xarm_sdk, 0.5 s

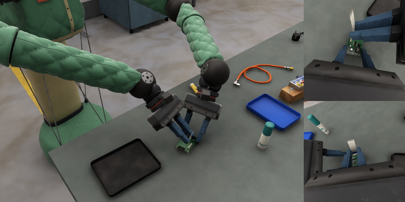R 1020 -131 53, 78 10 -61, 6 -99 -9, 16. L 1008 -90 18, 10 -64 -76, -99 -16 0, 44. Camera 1306 -580 637, -53 55 -65, 74 68 -2
right.set_servo_cartesian([1020.5, -130.6, 53.4, -171.6, -51.7, -3.1])
right.set_gripper_position(121)
left.set_servo_cartesian([1007.5, -90.0, 17.5, 179.8, -40.2, -80.6])
left.set_gripper_position(338)

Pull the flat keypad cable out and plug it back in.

right.set_servo_cartesian([1019.0, -127.7, 42.5, -180.2, -58.3, 9.6])
right.set_gripper_position(92)
left.set_servo_cartesian([1007.9, -90.2, 14.6, 179.8, -40.0, -80.5])
left.set_gripper_position(261)
